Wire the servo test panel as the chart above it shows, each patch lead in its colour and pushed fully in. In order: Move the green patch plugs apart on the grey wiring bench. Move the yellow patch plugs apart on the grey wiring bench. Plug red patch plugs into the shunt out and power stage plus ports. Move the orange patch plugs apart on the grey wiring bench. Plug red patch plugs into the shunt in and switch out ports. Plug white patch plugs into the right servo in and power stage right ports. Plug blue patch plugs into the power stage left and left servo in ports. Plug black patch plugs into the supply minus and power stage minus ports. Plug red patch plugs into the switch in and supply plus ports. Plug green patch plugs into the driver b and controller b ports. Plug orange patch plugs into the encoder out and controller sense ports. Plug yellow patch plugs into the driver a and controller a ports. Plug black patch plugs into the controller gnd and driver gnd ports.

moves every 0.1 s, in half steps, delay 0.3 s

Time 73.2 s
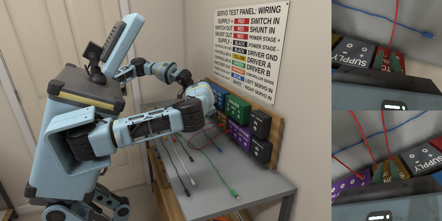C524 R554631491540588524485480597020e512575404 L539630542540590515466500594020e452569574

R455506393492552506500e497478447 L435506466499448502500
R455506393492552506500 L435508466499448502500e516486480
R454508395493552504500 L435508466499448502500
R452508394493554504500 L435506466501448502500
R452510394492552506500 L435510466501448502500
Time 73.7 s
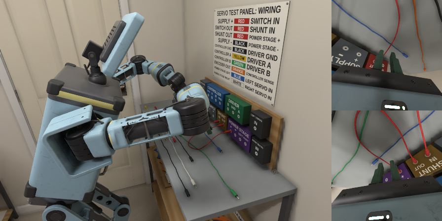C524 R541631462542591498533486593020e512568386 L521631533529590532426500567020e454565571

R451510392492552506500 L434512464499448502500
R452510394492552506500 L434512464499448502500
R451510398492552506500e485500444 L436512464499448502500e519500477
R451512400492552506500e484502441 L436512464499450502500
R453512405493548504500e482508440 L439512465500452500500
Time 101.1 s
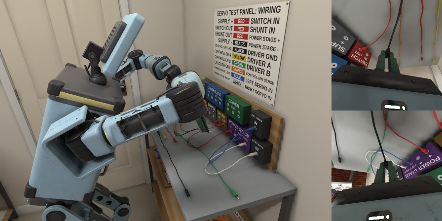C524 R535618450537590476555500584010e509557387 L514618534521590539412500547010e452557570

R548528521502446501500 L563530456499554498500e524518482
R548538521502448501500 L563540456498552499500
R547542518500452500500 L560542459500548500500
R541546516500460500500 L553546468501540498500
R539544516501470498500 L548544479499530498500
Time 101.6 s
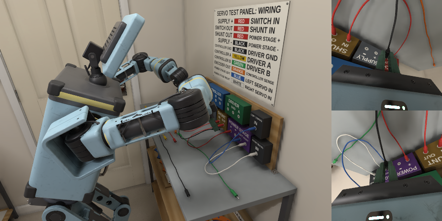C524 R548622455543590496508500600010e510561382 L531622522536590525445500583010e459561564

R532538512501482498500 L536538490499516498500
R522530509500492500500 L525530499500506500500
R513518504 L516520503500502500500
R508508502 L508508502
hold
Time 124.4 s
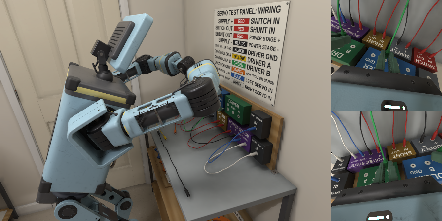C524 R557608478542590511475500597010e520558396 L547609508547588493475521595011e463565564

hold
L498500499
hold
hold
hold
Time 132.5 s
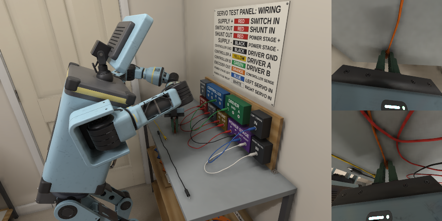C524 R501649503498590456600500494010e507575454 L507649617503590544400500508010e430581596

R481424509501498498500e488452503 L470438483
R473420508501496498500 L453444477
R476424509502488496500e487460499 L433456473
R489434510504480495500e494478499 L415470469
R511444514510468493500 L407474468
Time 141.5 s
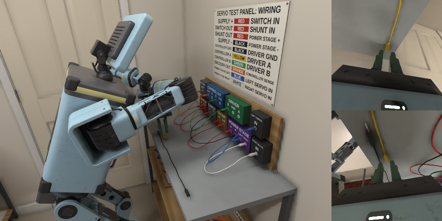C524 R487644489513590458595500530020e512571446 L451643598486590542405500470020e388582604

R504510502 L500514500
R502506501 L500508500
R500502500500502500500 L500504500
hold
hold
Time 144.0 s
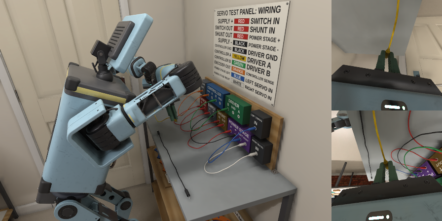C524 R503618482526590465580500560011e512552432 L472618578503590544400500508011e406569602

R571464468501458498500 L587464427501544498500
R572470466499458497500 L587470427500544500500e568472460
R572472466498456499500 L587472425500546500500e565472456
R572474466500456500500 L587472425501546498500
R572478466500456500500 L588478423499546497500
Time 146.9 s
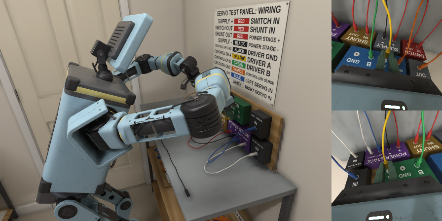C524 R564609457543590511475500597011e517563377 L547609520542590511475500597011e463563563

R512500503 L512500503
R512500503 L512500503
R514498504 L514498504
R515498505 L515498505
R517498505 L517498505
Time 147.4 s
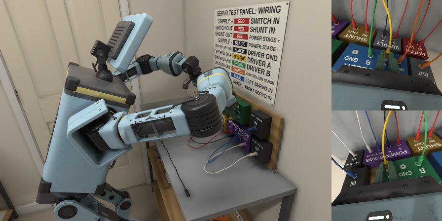C524 R567609457542590511475500597011e518564379 L549610521542590510475500597011e464564562

R517498505 L517498505502500496500
R521498507 L519498506
R524500506 L521498507
R523500508 L523498508
hold
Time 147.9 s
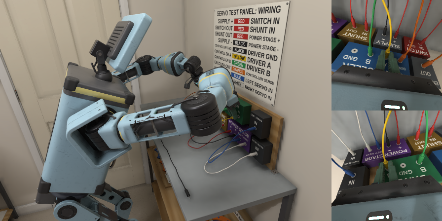C524 R568609458541591510475500597011e518564381 L551610521541590511475500597011e466565560

hold
R510500502 L507498503
R504500502502500496510 L502498501500500496510
R502498501502500496509 L501498503501500498509
L501498503501500498500
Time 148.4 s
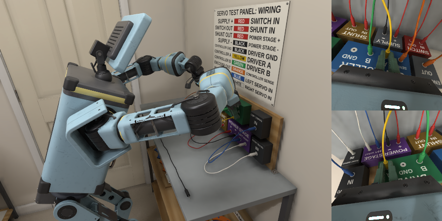C524 R569609458541591510475500597011e519564381 L552610521541590511475500597011e466565559

R498500499
L498498499
R496494498 L495494498
R491486496 L490488498500498500500
R481480489500504500500 L478480495500494500500
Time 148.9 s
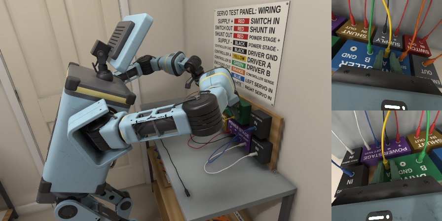C524 R569609458543590511475500597020e519564380 L552609522543590511475500597020e465564560

R471480481500512500500 L464478493500486500500
R464486471500522500500 L450486494499472502500
R459496460499532502500 L440498493499460502500
R455508452499540502500 L431506494499452502500
R455514448500546500500 L426514494499448502500
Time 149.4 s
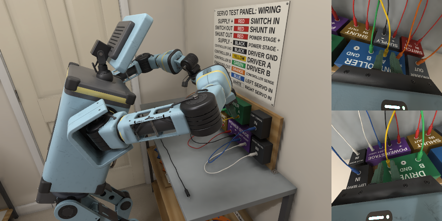C524 R565605455543590509481500598020e517562378 L546605521542590514468500595020e464561562

R454520445500548500500e489494480 L424520493499444502500
R453524447499546502500 L424526493499444502500
R453530447499546502500 L424532493498444504500
R453534447499548502500 L424536493498444504500e504496491
R453538447499548502500 L425538491501444503500
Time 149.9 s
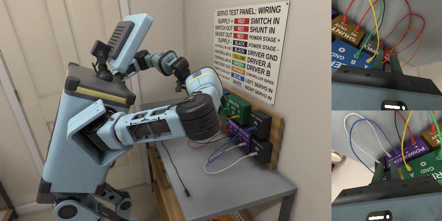C524 R553608442543590492520500598020e514561371 L527608519532590531429501570020e461557563

R451540448500546500500 L423540491501442503500
R451544448500546500500 L422546490499444502500e506502492
R451550448499548502500 L422550490499444502500e503490488
R451554448499548502500 L424554489499442502500
R451558448500546500500 L425556487499444502500
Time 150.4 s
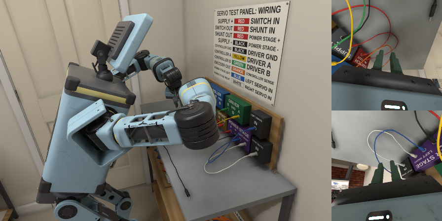C524 R538619427535590473563499578020e512565365 L505619517510590543402501521020e463557560

R455556454500542500500 L430556489499448502500
R460548461499538502500 L439548491499454502500
R469536471499528502500e493510486 L453536493499466502500
R480522480500518500500e495508491 L469522495499478502500
R491508492500508500500e497502497 L486510498
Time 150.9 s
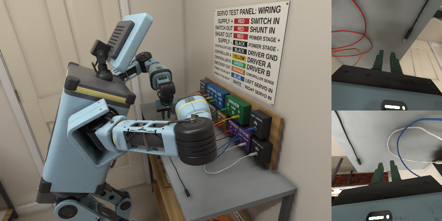C524 R527632415522590462587500550020e511571360 L487632514490590543403501477020e464560559

R497504497e499502497 L496504498500496500500
hold
hold
B499500499
B493501489
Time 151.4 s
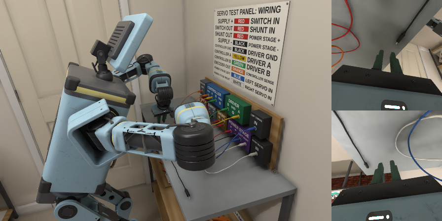C524 R523637411517590460592500539020e510573357 L481637514484590541407500463020e465563560

B483502472
B475503459
B473504459
L498498499 B480503471
hold
hold
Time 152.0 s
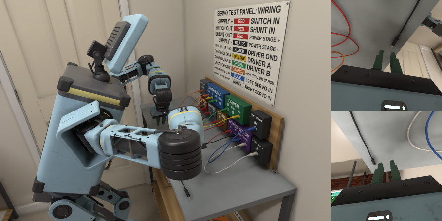C524 R514637401514590458595501533020e497573349 L480637507486590542405500469020e466563554

hold
hold
hold
hold
hold
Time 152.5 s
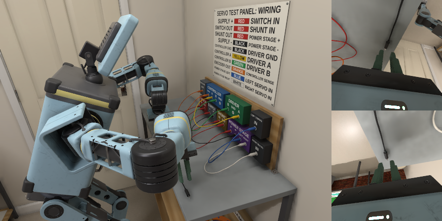C524 R507637395512590458596500528020e486573343 L478637502489590543403500474020e466563550

R503510497 L501510504500502500500
R500520492500502500500 L498520508500504500500
R500534487500504500500 L496534513500506500500
R502544486500506500500 L497544518500508500500
R502544488 L498544514
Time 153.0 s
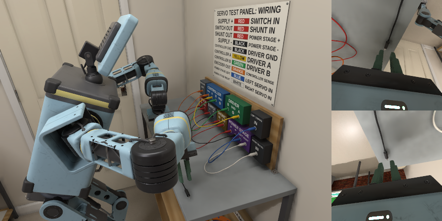C524 R506637394512590458596500528020e486574343 L477637502489590543403500475020e466564550

R502536494500502500500 L500536508500504500500
R501524498 L499524504
R500514500 L498514499
hold
L500502500
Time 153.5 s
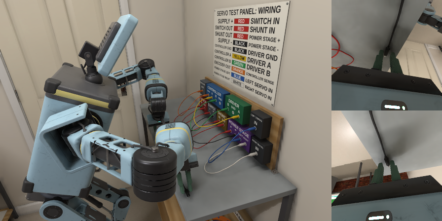C524 R506647391510590457597500524020e486578342 L476647505491590543402500480020e467569552

R500502500502500501481 L500502500498500499481
hold
hold
hold
hold
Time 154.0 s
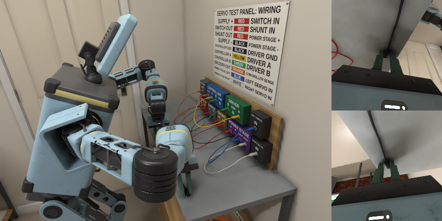C524 R506649391511590458597500524011e486579342 L476649505492590543402500481011e467570552

hold
R498492501 L501492498
R497478503 L499478496
R496456507 L500454492
R497440511498496499500e503468505 L503438490500504500500
R507426525498488499500 L516426490500512500500
R518422539500480500500 L534420491499522498500
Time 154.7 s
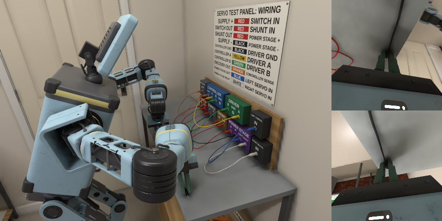C524 R506647392510590458597500524010e486578341 L476647505492590543402500480011e467569552

R534424554500468500500e520456537 L556420494497532495500e485450495
R547428566500460500500e522438552 L570422496497542495500
R555430573500454500500e519438554 L578428496496548493500
R557430575500452500500 L582432497497548491500
R559436580500450500500 L587438497497550491500
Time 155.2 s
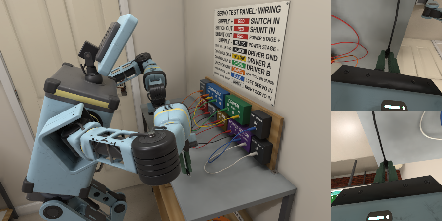C524 R511626402519590460590500543010e489565350 L485625502502591542400502500011e463556551

R561446581500448500500 L585446496496550493500
R564454586501446498500 L585454494496552493500
R562460587501446498500e516484551 L585462494497552491500
R562468587501446498500e514486550 L585470494495552490500
R563472588501444498500e516494551 L583476496495552490500
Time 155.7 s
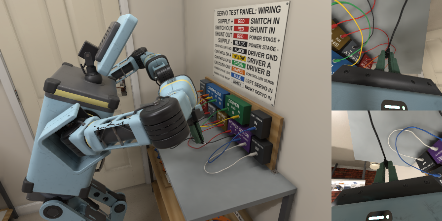C524 R525610421532590471566501575010e494557361 L505610501522591534408508539011e461552552

R564482592501442498500e521510550 L585484494497552491500
R562494592502444501500e522520551 L586494492497552491500
R562506587502446501500 L582504491496550493500
R560510585502448499500 L579508493497548491500
R555520573501456498500 L571518494496540493500
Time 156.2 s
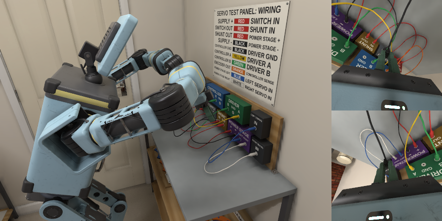C524 R543602447543590493515501599010e500556378 L530602499541590513441516579011e462557554

R548526554501468498500 L559526499497528495500
R538528534501482498500 L544528501499516498500
R526528516500492500500 L529526500499508498500
R515518505 L516518501
R508510502 L508510502
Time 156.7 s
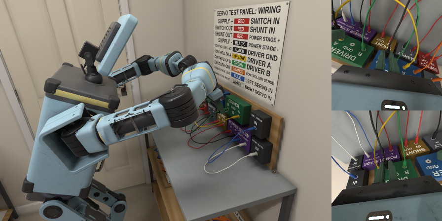C524 R557605465542590509479500598010e503561389 L547605498547588495472520594011e465564553

hold
R501502498
hold
L500500500
hold
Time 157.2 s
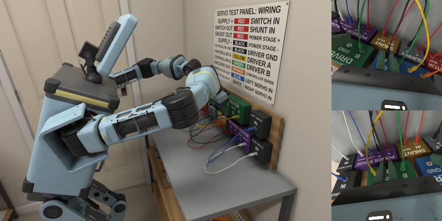C524 R561609468542590510475500597010e504564392 L552609498547588493475521595011e467567551

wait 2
R502500501 L502500499
R506500502 L504500499
R508500502 L506502500
R510498503 L508502500
R510498503 L508502500
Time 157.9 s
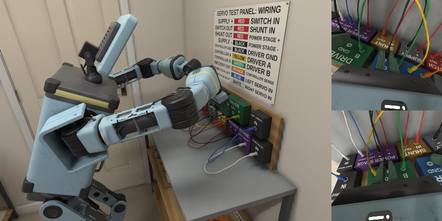C524 R561609467542590510475500597010e504564392 L552610498547588493475521595011e467567551

R510500503501500498500 L510500503
R510500503 L510500503
R511500503 L511500503
R513500504 L511500503
R516500503 L513498504
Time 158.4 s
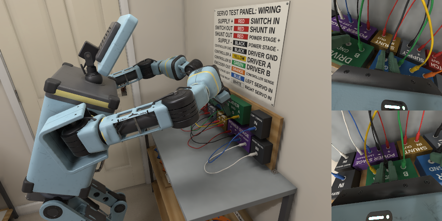C524 R564609468543590511475500597010e504565394 L555610499547588493475521595011e468568549

R518500503 L517500505
R516500503 L517500505
R520500504 L519500506
R524500505 L523500507
R525500506 L525500507
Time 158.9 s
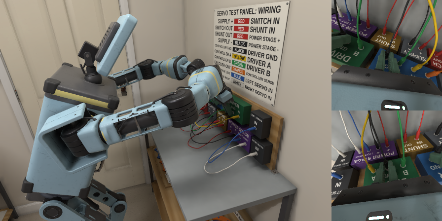C524 R565609469542590510475500597010e505565397 L556610499546588493475521595011e468569547

R520500504
R520500504503500497500
hold
hold
R512500502 L511500503
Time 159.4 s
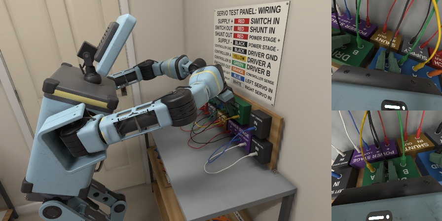C524 R567609469541591510475501597011e505566398 L558610499545589493475520595011e469569546

R506500500501500496510 L506500502499500496510
R504500499501500496509 L504500501501500496509
hold
hold
R500500500 L500500500
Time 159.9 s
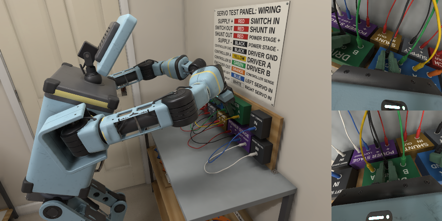C524 R567609469541590510475500597015e505565397 L558610499546588492475521595015e469569546

R496494501 L496494501
R490484497500500500519 L489486501500500500520
R478470489 L475472505
R469460478 L462460507502500501500
R461450463 L447448516506500502500
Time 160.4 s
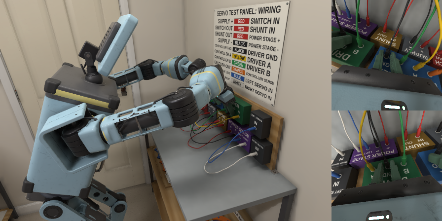C524 R567608469542590511475500597022e505564396 L558609500547588493475521595020e468568548

R453448448 L435446522510500503500e468452536
R447450438 L429446529510500503500
R445454431e474472421 L423452533511500503500
R443458426 L416456535513500504500
R443466426 L414464537513500506500
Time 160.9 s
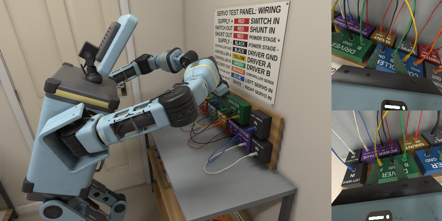C524 R557597460543590511475500597040e501558382 L545597504546589498475516596040e461558557

R444476429 L419474534513500506500
R452482438 L428480531511500505500
R464488454 L445486523509500505500
R476494470 L464494516506500502500
R490498484 L483498507504500501500
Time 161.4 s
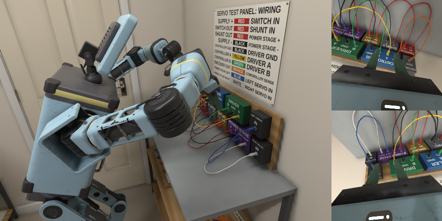C524 R543588443543590511475500597040e495555365 L525588512544590507475505597040e451552567

R497500495
hold
hold
hold
hold
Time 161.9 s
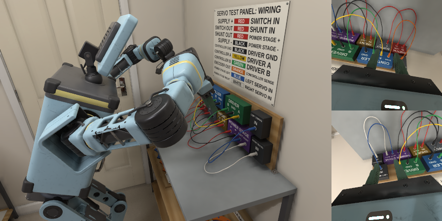C524 R538586436542590511475500597040e491555358 L517586516543590511475500597040e447550571

hold
hold
hold
hold
hold
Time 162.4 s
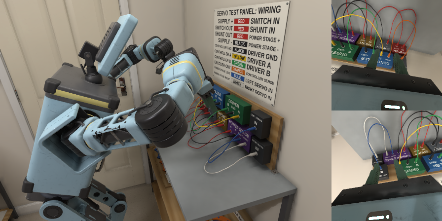C524 R538586436542590511475500597040e491555358 L517586516543590511475500597040e447550570

hold
hold
hold
hold
hold
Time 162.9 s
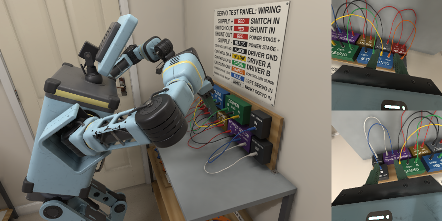C524 R538586436542590511475500597040e491555358 L517586516543590511475500597040e447550570

done
